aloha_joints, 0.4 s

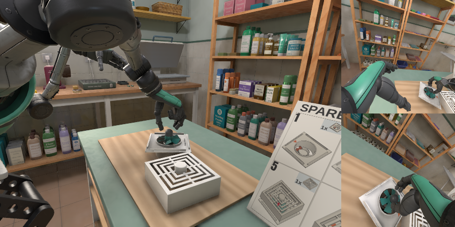R joints -24 115 27 125 65 -66 88, 483 -308 114, 1 0 -100, 89 -46 0, 38, tips 14 20 124, 23 74 125, 7 73 125, -10 41 62, -22 40 58. L joints 52 16 -15 120 53 -88 59, 491 7 299, -2 -78 -63, -99 11 -11, 96, tips 15 12 123, 21 -106 124, 4 -106 125, -13 -107 122, -28 -104 102. Torso joints 240. Camera 18 -710 338, 73 62 -28, 65 -76 1
[0.912, 0.276, -0.268, 2.092, 0.927, -1.535, 1.026, 1.00, 0.015, 0.012, 0.123, 0.021, -0.106, 0.124, 0.004, -0.106, 0.125, -0.013, -0.107, 0.122, -0.028, -0.104, 0.102, -0.421, 2.014, 0.477, 2.189, 1.129, -1.148, 1.535, 0.40, 0.014, 0.020, 0.124, 0.023, 0.074, 0.125, 0.007, 0.073, 0.125, -0.010, 0.041, 0.062, -0.022, 0.040, 0.058, 0.240]

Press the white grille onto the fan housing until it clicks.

[0.911, 0.277, -0.268, 2.092, 0.927, -1.535, 1.026, 1.00, 0.015, 0.012, 0.123, 0.021, -0.106, 0.124, 0.004, -0.106, 0.125, -0.013, -0.107, 0.122, -0.028, -0.104, 0.102, -0.401, 2.012, 0.484, 2.186, 1.155, -1.161, 1.516, 0.39, 0.015, 0.020, 0.125, 0.023, 0.072, 0.125, 0.007, 0.073, 0.125, -0.010, 0.041, 0.065, -0.021, 0.039, 0.059, 0.240]
